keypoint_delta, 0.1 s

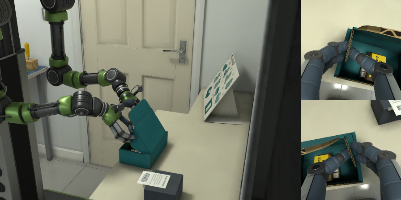R -68 653 1177, 69 67 -25, -41 8 -91, 0, tips 0 -6 144, 12 7 145, -12 14 145. L -9 656 1355, 70 68 -20, -19 -8 -98, 1, tips 0 3 144, 12 -11 147, -12 -19 145. Base. Camera 1563, 0 39 92, 100 -1 0

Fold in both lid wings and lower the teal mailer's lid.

R481534500511489503514487502t500509496i500489496m500498499 L484532511507486490510485490t500493496i500516493m500500500 B500500500
